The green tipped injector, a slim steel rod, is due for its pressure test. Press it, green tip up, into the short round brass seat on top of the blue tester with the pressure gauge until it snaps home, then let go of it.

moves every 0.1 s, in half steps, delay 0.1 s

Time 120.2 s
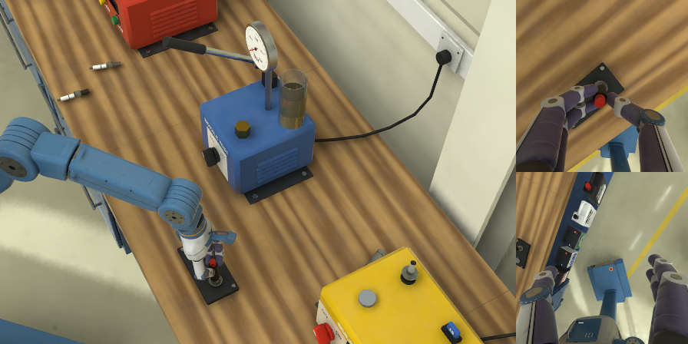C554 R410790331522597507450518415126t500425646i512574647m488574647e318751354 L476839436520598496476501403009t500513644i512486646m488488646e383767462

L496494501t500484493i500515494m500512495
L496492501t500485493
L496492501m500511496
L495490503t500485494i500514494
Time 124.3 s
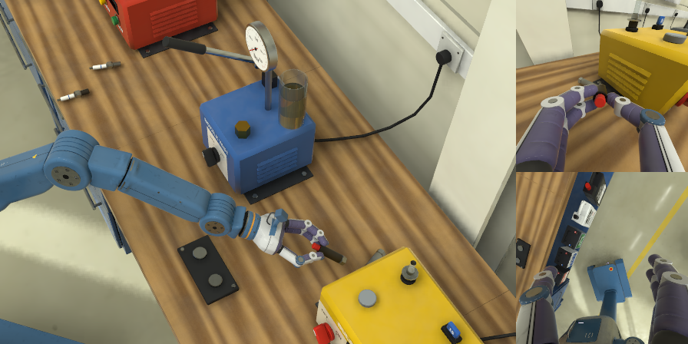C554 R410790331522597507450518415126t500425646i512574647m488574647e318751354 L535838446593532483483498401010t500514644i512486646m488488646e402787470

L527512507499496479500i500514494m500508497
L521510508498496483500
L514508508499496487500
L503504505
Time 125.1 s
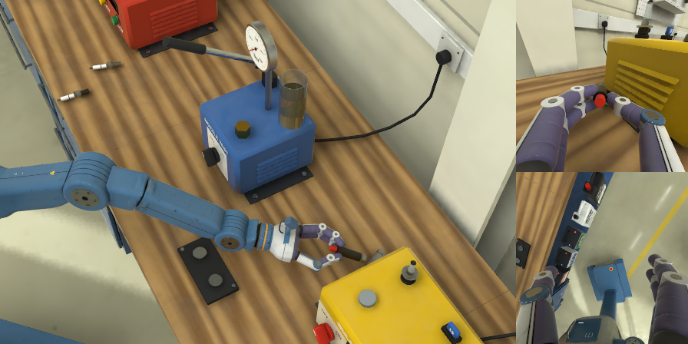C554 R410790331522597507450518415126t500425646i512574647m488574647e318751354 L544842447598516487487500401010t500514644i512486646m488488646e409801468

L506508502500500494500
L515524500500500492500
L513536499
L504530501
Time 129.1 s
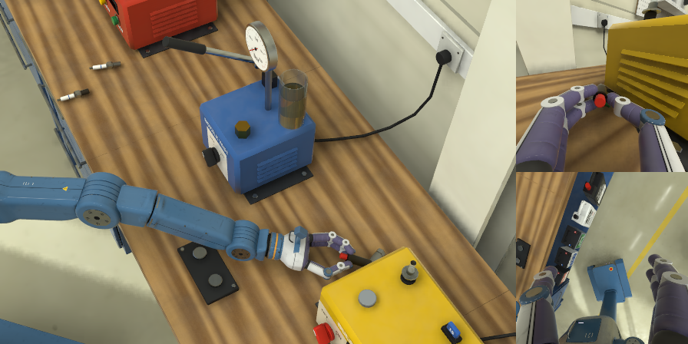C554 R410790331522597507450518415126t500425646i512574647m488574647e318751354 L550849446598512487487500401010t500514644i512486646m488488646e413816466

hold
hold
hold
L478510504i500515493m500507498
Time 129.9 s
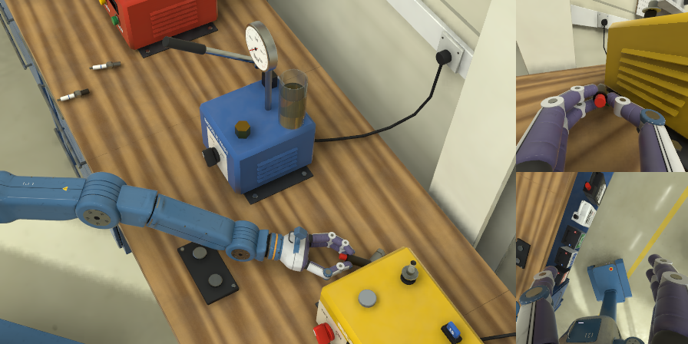C554 R410790331522597507450518415126t500425646i512574647m488574647e318751354 L550849446598512487487500401010t500514644i512486646m488487646e412816466

L478516506
hold
L477512508
L474512512
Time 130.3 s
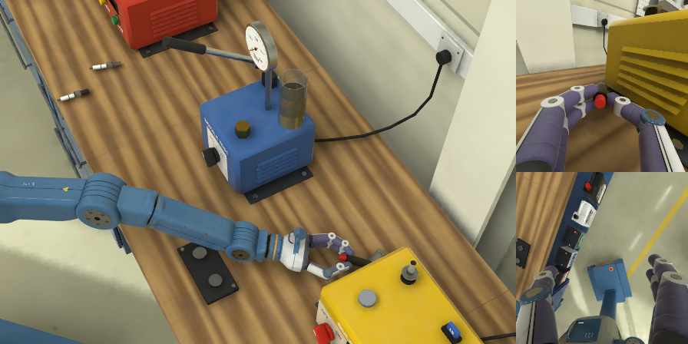C554 R410790331522597507450518415126t500425646i512574647m488574647e318751354 L550850446598512487487500401010t500514644i512486646m488488646e413816466

L471508517
L465500522501500502500
L462490525500500500500
L462488527
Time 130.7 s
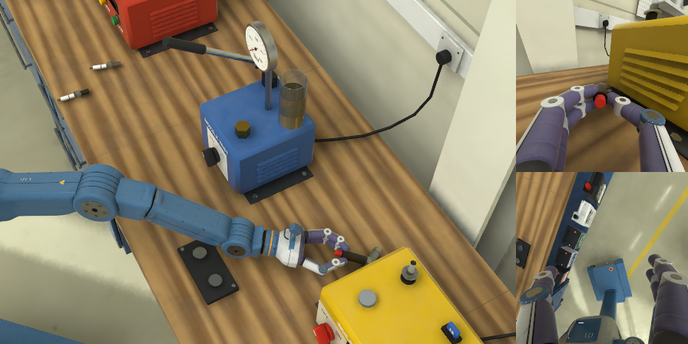C554 R410790331522597507450518415126t500425646i512574647m488574647e318751354 L547849449598512487487500401010t500514644i512486646m488488646e412811468

L465484522
L474474520
L484478512
L490490506
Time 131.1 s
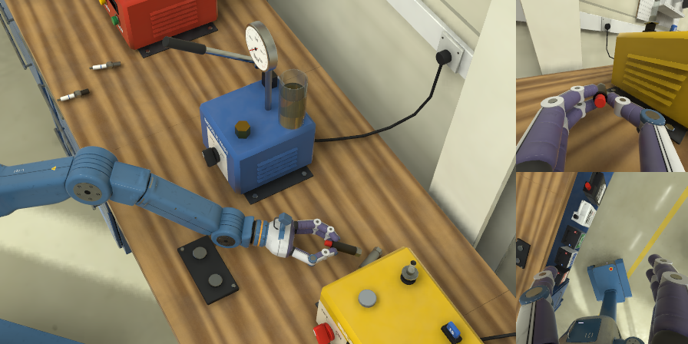C554 R410790331522597507450518415126t500425646i512574647m488574647e318751354 L542846453598512487487500401010t500514644i512486646m488488646e409801472

hold
hold
hold
L503496497
L513496489
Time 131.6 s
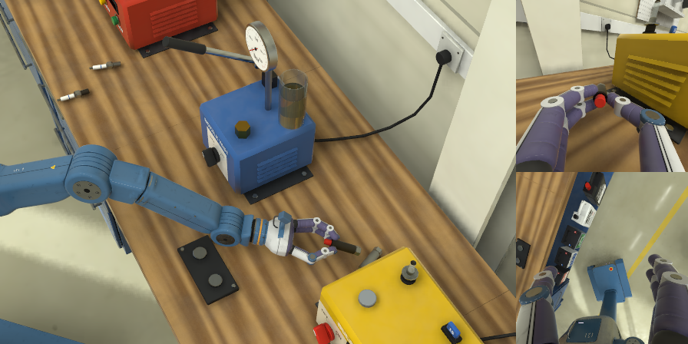C554 R410790331522597507450518415126t500425646i512574647m488574647e318751354 L542845454598512487487500401010t500514644i512486646m488488646e409801472

L522504481502498501500
L522516479501498502500
L510524486499498502500
L495524495
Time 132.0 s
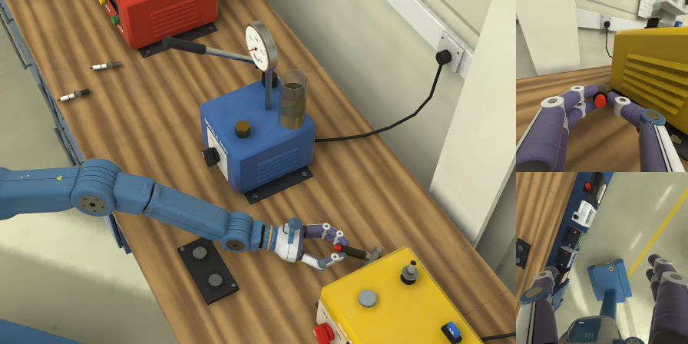C554 R410790331522597507450518415126t500425646i512574647m488574647e318751354 L548847450598513488488501401010t500514644i512486646m488488646e411809468

L485522502
L482518505t500488495i500514494
L479514507
L478516506
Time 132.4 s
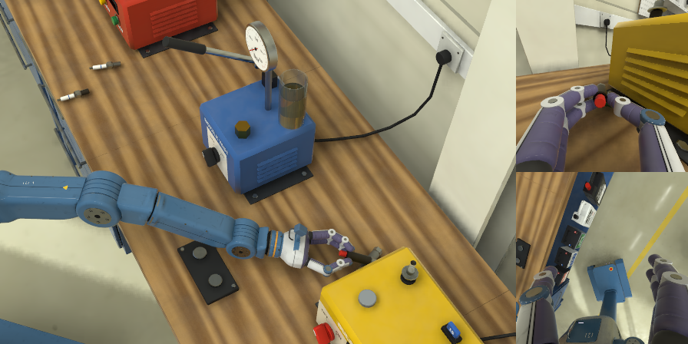C554 R410790331522597507450518415126t500425646i512574647m488574647e318751354 L550850449599512488488500401010t500514644i512486646m488488646e413816467

L476514510
L474512512
L469506516
L466498520501500502500
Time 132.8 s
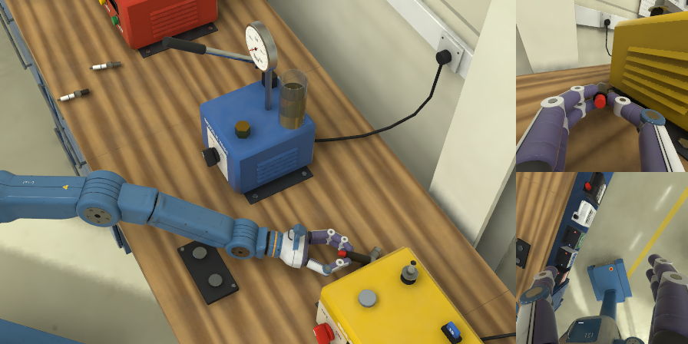C554 R410790331522597507450518415126t500425646i512574647m488574647e318751354 L550850449599512488488500401010t500514644i512486646m488488646e412815467

L460492524502500501500
L460492526
L467488522
L478480513
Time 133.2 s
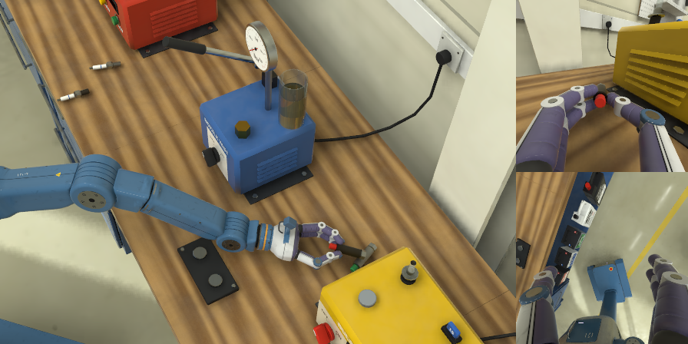C554 R410790331522597507450518415126t500425646i512574647m488574647e318751354 L544849453599512488488501401010t500514644i512486646m488488646e410804471

L486482506
hold
hold
L493496502498500499500
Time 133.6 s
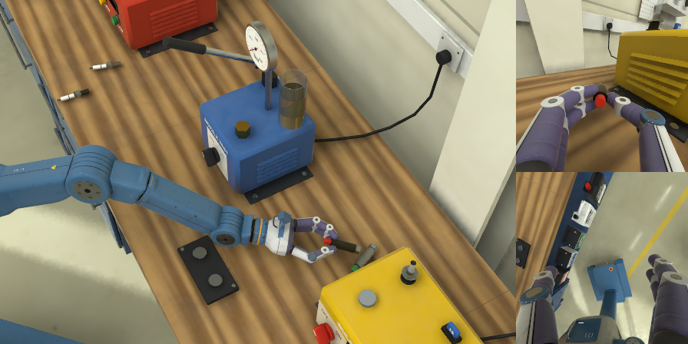C554 R410790331522597507450518415126t500425646i512574647m488574647e318751354 L542847455599512488488501401010t500514644i512486646m488488646e409801472

hold
hold
hold
L504496499
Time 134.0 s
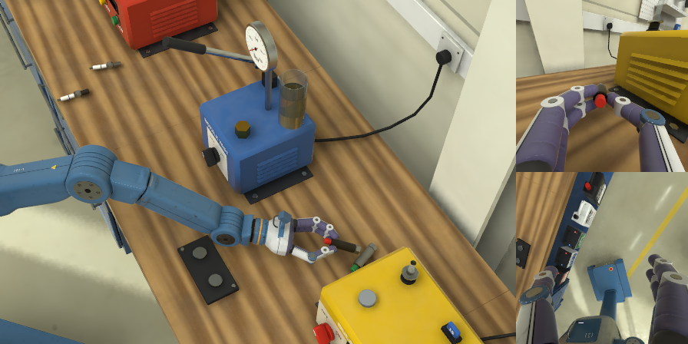C554 R410790331522597507450518415126t500425646i512574647m488574647e318751354 L542847455599512488488500401010t500514644i512486646m488488646e409801472

L514496494502498501500
L522502487501498502500
L521514485501498504500
L511520491501498504500
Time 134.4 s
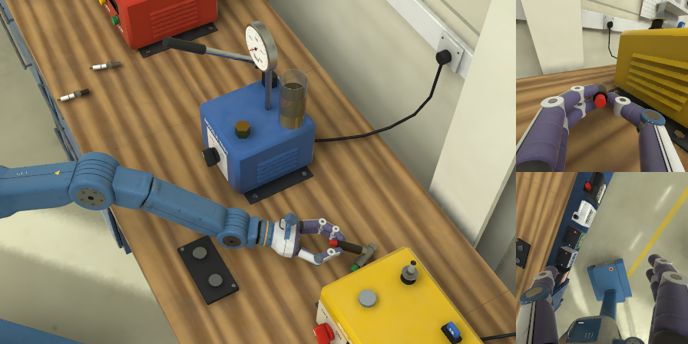C554 R410790331522597507450518415126t500425646i512574647m488574647e318751354 L546847453598513489489500401010t500514644i512486646m488488646e411806470

L499520496
L487516503
L480514505
L479512507
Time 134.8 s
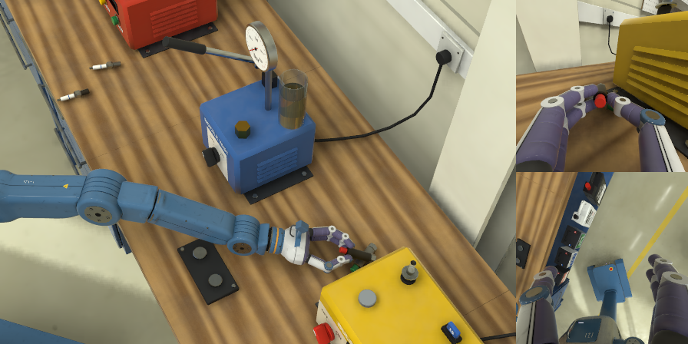C554 R410790331522597507450518415126t500425646i512574647m488574647e318751354 L551850451598515489489500401010t500514644i512486646m488488646e413816468

L477516508
L476514510
L473510513
L469506516
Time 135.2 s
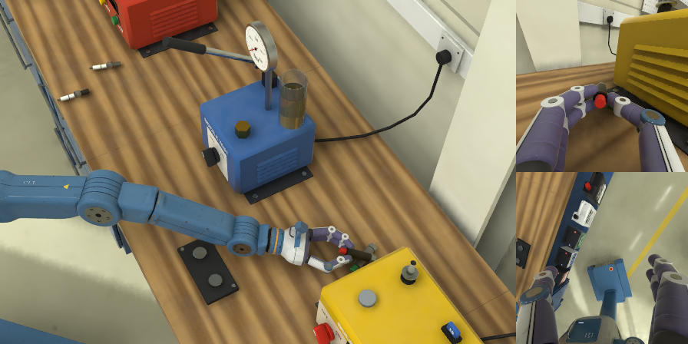C554 R410790331522597507450518415126t500425646i512574647m488574647e318751354 L551851451598514489489500401010t500514644i512486646m488488646e413816468

L465498522500500500500
L462492527
L459494530
L456490533
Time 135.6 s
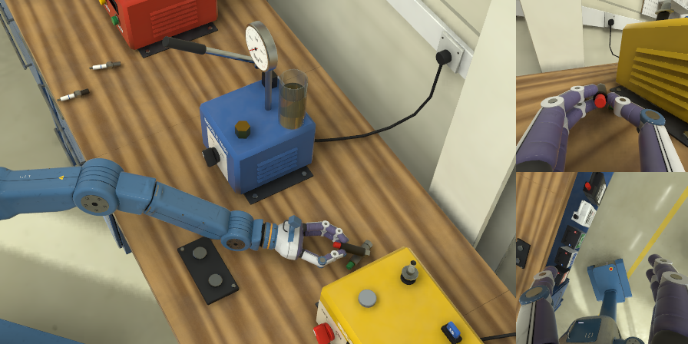C554 R410790331522597507450518415126t500425646i512574647m488574647e318751354 L546849455599513489489500401010t500514644i512486646m488488646e411807471

L455482535
L463476527
L479476517
L490484508
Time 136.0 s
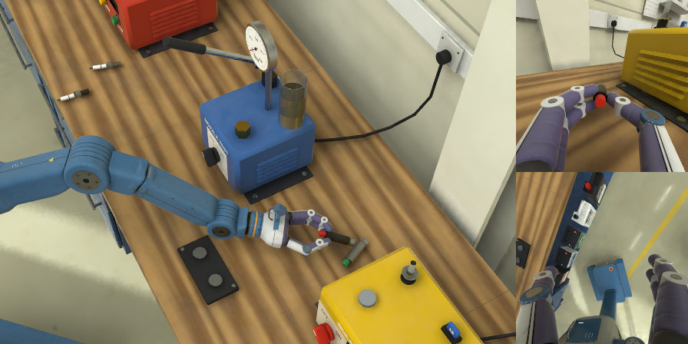C554 R410790331522597507450518415126t500425646i512574647m488574647e318751354 L539847461598514489489500401010t500514644i512486646m488488646e407797477

L493492502
hold
hold
hold
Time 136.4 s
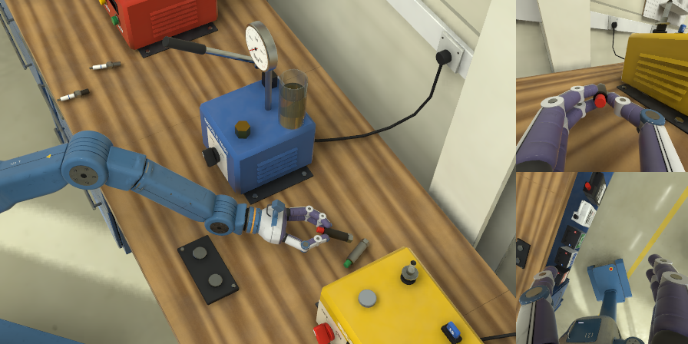C554 R410790331522597507450518415126t500425646i512574647m488574647e318751354 L538846462598514489489500401010t500514644i512486646m488488646e407795478

hold
L504496495
L514496487
L527496476
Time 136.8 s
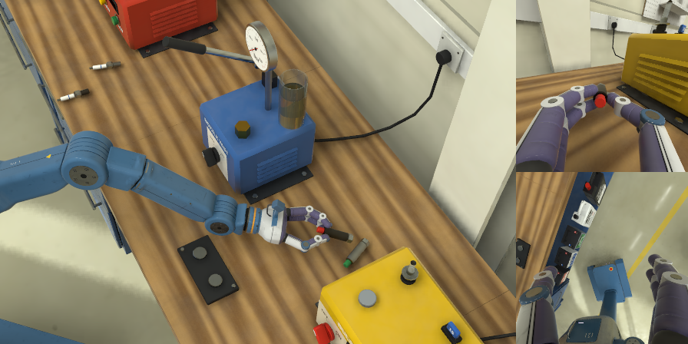C554 R410790331522597507450518415126t500425646i512574647m488574647e318751354 L539845461598514489489500401010t500514644i512486646m488488646e407796477

L537496471499498502500
L531512469501498504500
L517526476
L501530488
